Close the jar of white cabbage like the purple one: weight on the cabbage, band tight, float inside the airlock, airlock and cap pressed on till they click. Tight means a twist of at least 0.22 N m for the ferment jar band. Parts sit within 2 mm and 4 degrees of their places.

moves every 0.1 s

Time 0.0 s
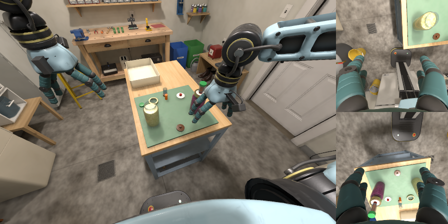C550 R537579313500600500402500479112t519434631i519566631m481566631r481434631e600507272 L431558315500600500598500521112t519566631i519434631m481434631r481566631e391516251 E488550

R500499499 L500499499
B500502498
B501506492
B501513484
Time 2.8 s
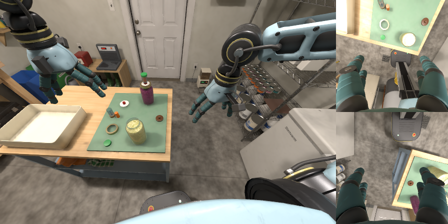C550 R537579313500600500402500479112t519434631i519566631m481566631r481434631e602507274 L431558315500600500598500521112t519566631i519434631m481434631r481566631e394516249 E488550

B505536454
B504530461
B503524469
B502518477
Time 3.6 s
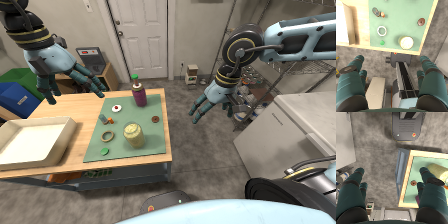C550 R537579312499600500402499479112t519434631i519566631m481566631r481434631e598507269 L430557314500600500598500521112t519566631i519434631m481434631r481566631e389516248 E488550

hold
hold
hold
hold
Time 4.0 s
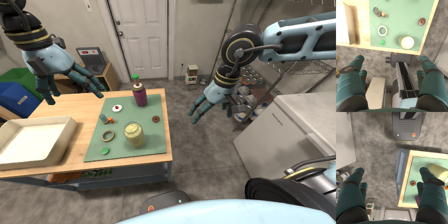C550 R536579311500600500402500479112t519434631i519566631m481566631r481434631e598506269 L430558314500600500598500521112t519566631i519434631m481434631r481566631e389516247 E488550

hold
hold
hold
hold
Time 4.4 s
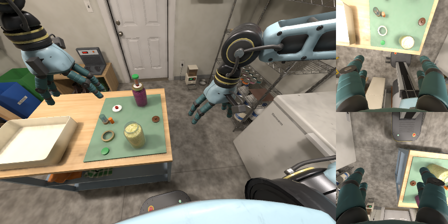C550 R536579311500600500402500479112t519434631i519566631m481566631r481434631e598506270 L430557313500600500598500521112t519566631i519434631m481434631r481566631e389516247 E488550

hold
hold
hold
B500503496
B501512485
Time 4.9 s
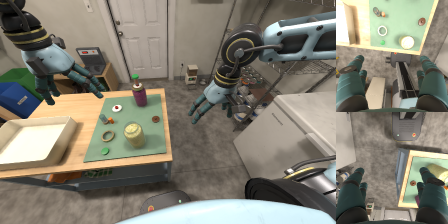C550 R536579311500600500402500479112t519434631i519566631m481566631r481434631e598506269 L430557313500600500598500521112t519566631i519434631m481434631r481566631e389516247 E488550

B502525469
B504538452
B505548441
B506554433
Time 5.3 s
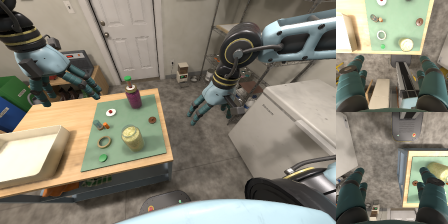C551 R534579309500600500402500479112t519434631i519566631m481566631r481434631e595505267 L428557311500600500598500521112t519566631i519434631m481434631r481566631e385517243 E488550

B507557428
B508557426
B508554430
B507548439
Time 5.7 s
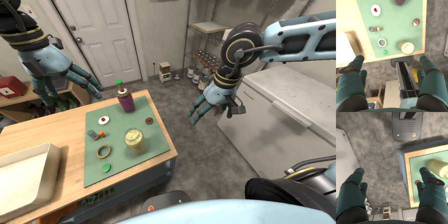C551 R535579309500600499402500479112t519434631i519566631m481566631r481434631e597506266 L429558312500600499598500521112t519566631i519434631m481434631r481566631e386516243 E488550

B505538452
B502526468
B500513485
hold
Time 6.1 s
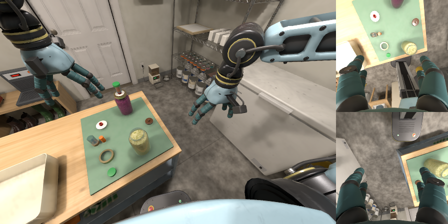C549 R538578312501600501402501479112t519434631i519566631m481566631r481434631e604507274 L431557314501600501598499521112t519566631i519434631m481434631r481566631e394516253 E488550

hold
hold
hold
hold
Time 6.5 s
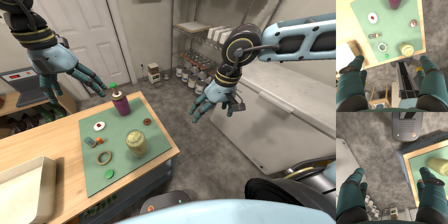C550 R537580313499600499402499479112t519434631i519566631m481566631r481434631e599507271 L431558315500600499598501521112t519566631i519434631m481434631r481566631e390516249 E488550

hold
hold
hold
hold
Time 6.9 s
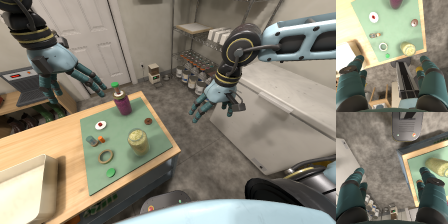C550 R538579313500600500402500479112t519434631i519566631m481566631r481434631e600507273 L431558315500600500598500521112t519566631i519434631m481434631r481566631e392516252 E488550

hold
hold
hold
hold
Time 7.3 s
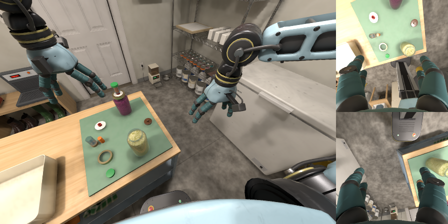C550 R537579313500600500402500479112t519434631i519566631m481566631r481434631e600507272 L431558315500600500598500521112t519566631i519434631m481434631r481566631e391516251 E488550

E506501
E527506
E558514
E589521
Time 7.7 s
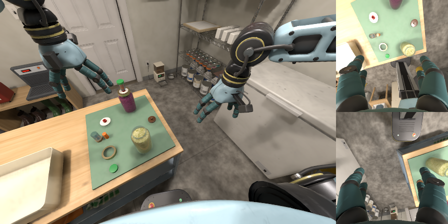C551 R544579310500600500401500487112t519434631i519566631m481566631r481434631e603507264 L438557321500600500599500513112t519566631i519434631m481434631r481566631e393515260 E493551

E607525
E603524
E579518
hold
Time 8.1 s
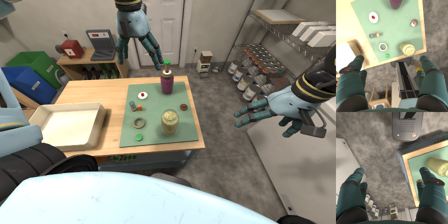C556 R570577289500600500403500524112t519434631i519566631m481566631r481434631e609505225 L476556338500600500597500476112t519566631i519434631m481434631r481566631e412514298 E514556

hold
hold
hold
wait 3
L501499500
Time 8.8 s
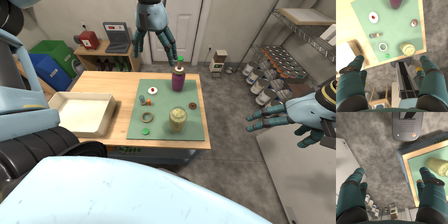C557 R576576281500600500406500535112t519434631i519566631m481566631r481434631e607505213 L488555340500600500594500465112t519566631i519434631m481434631r481566631e420513308 E521557

L506499505501499500500
L516499515502498501500
L530500526504497501500e536502515
L545502536505496501500e553506520
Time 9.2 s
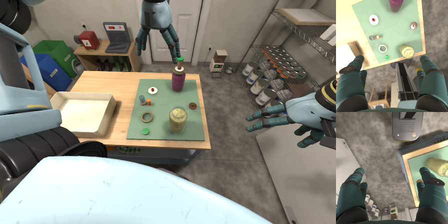C557 R577576281500600500406500535112t519434631i519566631m481566631r481434631e607504213 L492555344499600501594501467112t519566631i519434631m481434631r481566631e425513309 E521557

L560507541506495500500e567513523
L572516540505494499500e579520521
L580526534504493498500e586530517
L581537524502493498500e588538511
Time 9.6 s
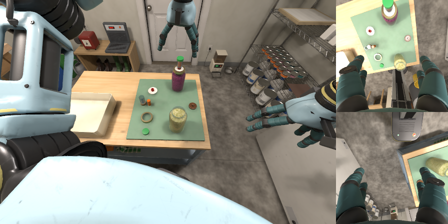C558 R576576281500600500406500535112t519434631i519566631m481566631r481434631e607504213 L512558357498600505596503472112t519566631i519434631m481434631r481566631e447518316 E521557

L577545513499493498500e584543502
L567549503497493498500e575543495
L554548496496494498500e562539490
L539541492496495499500e546533488
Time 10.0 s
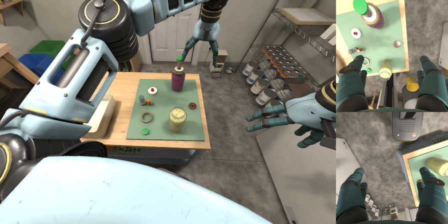C558 R576577281500600500406500535112t519434631i519566631m481566631r481434631e606504212 L534572360499600502598501480112t519566631i519434631m481434631r481566631e471530316 E521557

L524529492497496499500
hold
hold
hold
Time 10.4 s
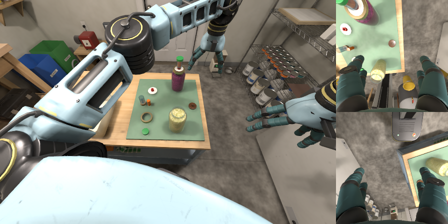C558 R576577281500600500406500535112t519434631i519566631m481566631r481434631e607504213 L540579359500600499599500483112t519566631i519434631m481434631r481566631e478536314 E521557

hold
hold
hold
hold
L497500498
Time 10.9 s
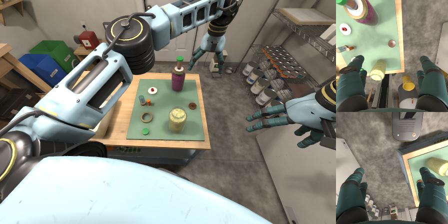C558 R576577281500600500406500535112t519434631i519566631m481566631r481434631e607505213 L540580358500600500599500483112t519566631i519434631m481434631r481566631e479536314 E521557

L496499498
hold
L497499498
hold
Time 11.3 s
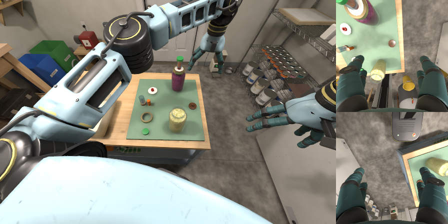C558 R576577281500600500406500535112t519434631i519566631m481566631r481434631e607505213 L540580358500600500599500483112t519566631i519434631m481434631r481566631e478536314 E521557

hold
hold
L498507499t500488500i500512500m500512500r500488500
L498516500501500500500
L497530501502498500500t500489500i500511500m500511500r500489500
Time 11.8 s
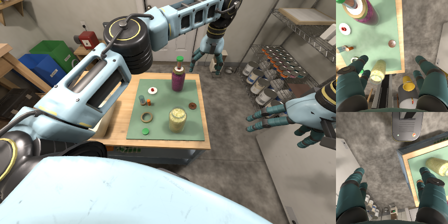C557 R576577281500600500406500535112t519434631i519566631m481566631r481434631e607505213 L540581358500600500599500483098t519557632i519442632m481442632r481558632e477536315 E521557

L497542502504496499500t500489499i500510499m500510499r500489499
L497554503506493499500t500489500i500511500m500511500r500489500
L498563503507491499500t500489500i500511500m500511500r500489500
L498568503508489499500t500488500i500512500m500512500r500488500
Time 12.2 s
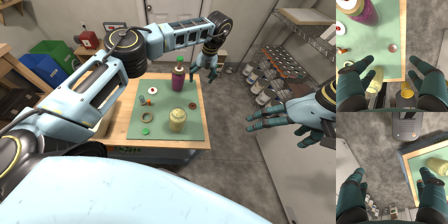C558 R576577281500600500406500535112t519434631i519566631m481566631r481434631e607505212 L540599360500600506600501490070t519542631i519456631m481456631r481544631e473542318 E521557

L498570503509489499500t500488500i500511500m500511500r500489500
L498570503510489499500t500488500i500511500m500511500r500489500
L498569503510489499500t500488500i500512500m500512500r500488500
L498565503509490499500t500495500i500512500m500512500r500488500
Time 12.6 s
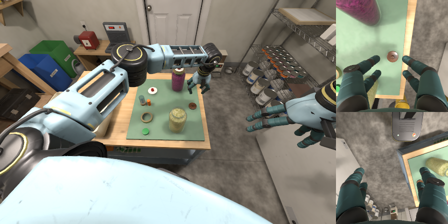C558 R576577281500600500406500535112t519434631i519566631m481566631r481434631e607505212 L539621361499599516600501503041t519527631i519469631m481469631r481531631e472551319 E521557

L498559503507492500500t500495500i500505500m500505500r500495500
L498548502505495500500i500505500m500505500r500495500
L499536502t500490497i500513496m500513496r500487496
L499522501t500499499i500502499m500502499r500498499
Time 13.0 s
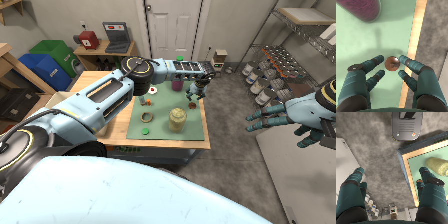C558 R576577281500600500406500535112t519434631i519566631m481566631r481434631e607505212 L539636362498598520600501508025t519520630i519479630m481479630r481521630e475559317 E521557

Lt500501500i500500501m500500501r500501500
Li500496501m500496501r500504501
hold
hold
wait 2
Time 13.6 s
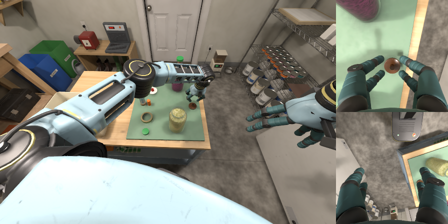C558 R576577281500600500406500535112t519434631i519566631m481566631r481434631e607505213 L539638363498598521600500508030t519523631i519476631m481476631r481523631e476561316 E521557

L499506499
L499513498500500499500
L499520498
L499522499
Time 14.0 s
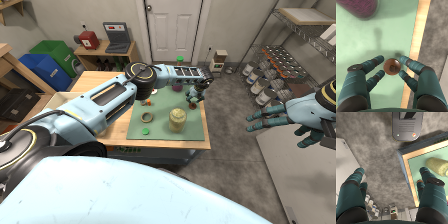C558 R576577281500600500406500535112t519434631i519566631m481566631r481434631e607505213 L539641363498598521600500508031t519523631i519476631m481476631r481523631e476563316 E521557

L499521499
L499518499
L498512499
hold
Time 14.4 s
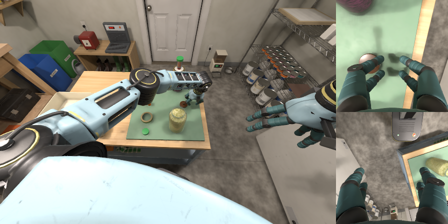C558 R576577281500600500406500535112t519434631i519566631m481566631r481434631e607505213 L539647363499598521600500508031t519523631i519476631m481476631r481523631e478567314 E521557

hold
hold
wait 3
L497493499500499500500
L494486500500497500500
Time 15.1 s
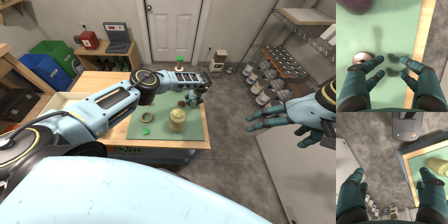C558 R576577281500600500406500535112t519434631i519566631m481566631r481434631e607505213 L539648362499598521600500509031t519523631i519476631m481476631r481523631e478567314 E521557

L489482501500491500500
L484481502500485500500
L479483503500480500500
L475486504500478500500
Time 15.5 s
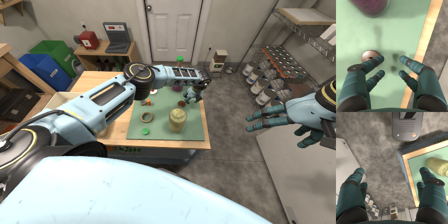C558 R576577281500600500406500535112t519434631i519566631m481566631r481434631e607505213 L536642363496598521598500521031t519523631i519476631m481476631r481523631e474563317 E521557

L473489504499477500500
L472491504499477500500
L472492505499477500500
L472494504500478500500
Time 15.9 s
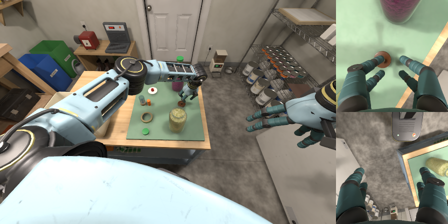C558 R576577281500600500406500535112t519434631i519566631m481566631r481434631e607505213 L528639365491598519590500544031t519523631i519476631m481476631r481523631e468561320 E521557

L473494504500483500500
L475495503
L482496503500495501500
hold
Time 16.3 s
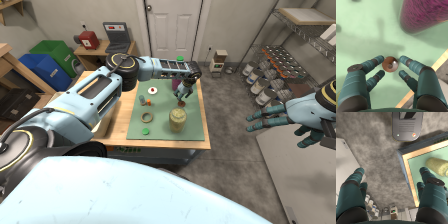C558 R576577281500600500406500535112t519434631i519566631m481566631r481434631e607505212 L520638366489598517582499557031t519523631i519476631m481476631r481523631e462559322 E521557

hold
L498499499
hold
hold
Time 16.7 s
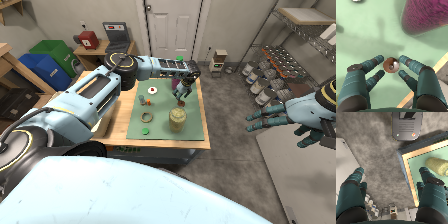C558 R576577281500600500406500535112t519434631i519566631m481566631r481434631e607505213 L519638366488598517582500557031t519523631i519476631m481476631r481523631e462559322 E521557

hold
L498506499500500499500
L498513498
L498521497
L499523497
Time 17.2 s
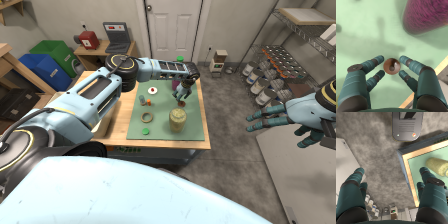C558 R576577281500600500406500535112t519434631i519566631m481566631r481434631e607505213 L519641366488598517582500557031t519523631i519476631m481476631r481523631e462560322 E521557

L499522498
L499518499
L499512499
hold
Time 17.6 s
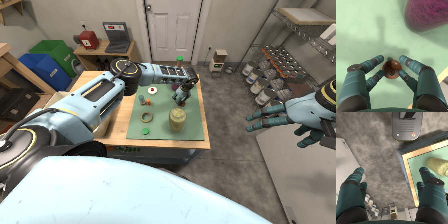C558 R576577281500600500406500535112t519434631i519566631m481566631r481434631e607505213 L519647366488598517582500557031t519523631i519476631m481476631r481523631e464564320 E521557

hold
hold
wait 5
L500499500
hold
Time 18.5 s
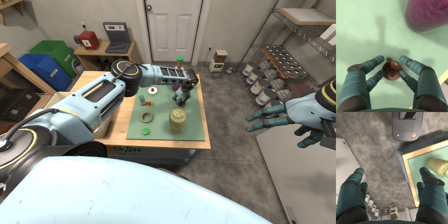C558 R576577281500600500406500535112t519434631i519566631m481566631r481434631e607505213 L519648366489598517582500557031t519523631i519476631m481476631r481523631e464564320 E521557

hold
L499499499
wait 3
L499499499t500496500i500504500m500504500r500496500
hold
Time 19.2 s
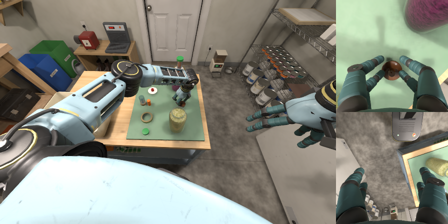C558 R576577281500600500406500535112t519434631i519566631m481566631r481434631e607505213 L519648366489598517582500557029t519522631i519477631m481477631r481523631e464564320 E521557

Lt500496500i500504500m500504500
Lt500496500i500504500m500504500r500496500
Lt500496500i500504500m500504500
Lt500496500i500504500m500504500r500496500
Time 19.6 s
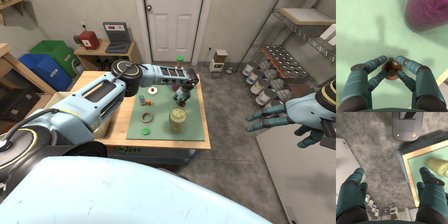C558 R576577281500600500406500535112t519434631i519566631m481566631r481434631e607505213 L519648366489598517582500557017t519516631i519482631m481482631r481518631e464564320 E521557

Lt500496500i500504500m500504500r500496500
Lt500496500i500504500m500504500
Lt500496500i500504500m500504500r500496500
Lt500496500i500504500m500504500r500496500
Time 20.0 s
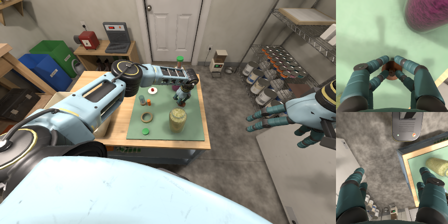C558 R576577281500600500406500535112t519434631i519566631m481566631r481434631e607505213 L519648366489598517582500557009t519512631i519486631m481485631r481515631e464564320 E521557

Lt500496500i500504500m500499500r500501500
Lt500496500i500504500
Lt500496501i500504501
Lt500496500i500504500
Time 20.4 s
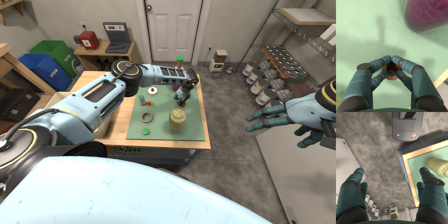C558 R576577281500600500406500535112t519434631i519566631m481566631r481434631e607505213 L519648366489598517582500557000t519506631i519491631m481485631r481516631e464564320 E521557

Lt500497500i500505500
Lt500498499i500504498m500504499r500496499
Lt500497498i500505497m500506498r500494498
Lt500496498
Li500505498r500495499
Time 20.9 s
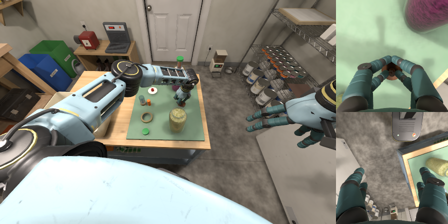C558 R576577281500600500406500535112t519434631i519566631m481566631r481434631e607505213 L519648366489598517582500557000t519505631i519492631m481486631r481514630e464564320 E521557

Lt500497499
L499495499
L499489499
L499479499
